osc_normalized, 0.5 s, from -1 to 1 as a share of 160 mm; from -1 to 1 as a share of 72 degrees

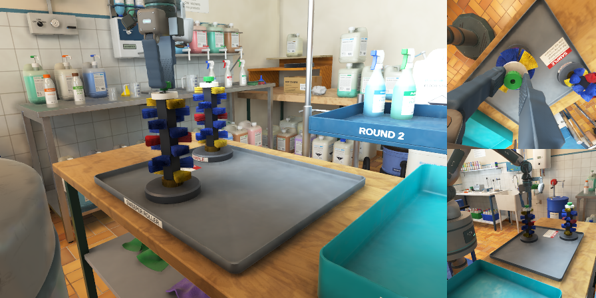R 591 103 264, 1 2 -100, 99 13 1, 30. Camera 15 -298 303, 87 41 -28, 41 -91 -4

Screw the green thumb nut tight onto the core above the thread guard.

[-0.036, -0.079, -0.001, 0.004, 0.005, -0.745, 1.00]
